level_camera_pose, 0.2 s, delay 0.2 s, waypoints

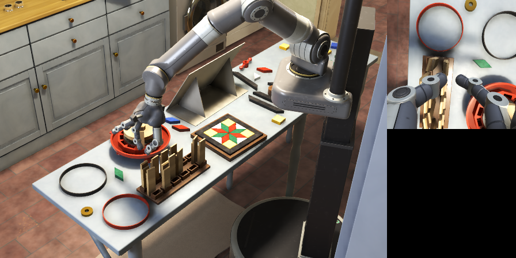R -168 1170 1524, -20 97 -17, -76 -4 65, 14, tips 0 -20 176, 30 124 157, 0 17 178, -30 124 157. Base. Camera 2147, 0 58 81, 100 -1 0
R458792631480597483424496565014t500500500i500500500m500500500r500500500 B500500500

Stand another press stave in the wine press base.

R458799628480597484426496568014t500502500m500499500
